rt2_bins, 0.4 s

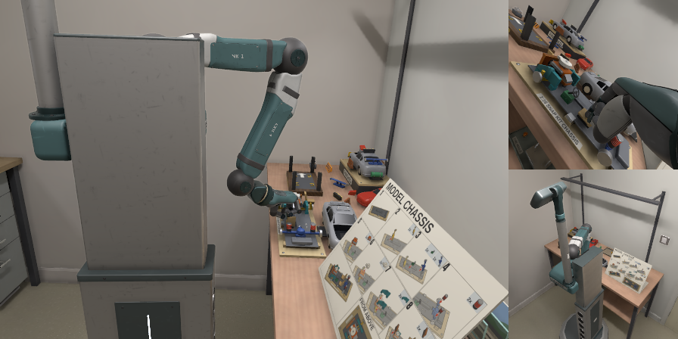R 218 -354 46, 19 -29 -94, 25 -91 33, 0, tips 21 44 80, 17 47 124, 6 44 74. Base. Camera -754 -174 539, 95 -6 -32, -5 -100 3

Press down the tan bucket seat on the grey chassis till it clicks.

0 128 129 123 128 128 128 255 128 128 128 128 128 127 129 128 129 128 128 128
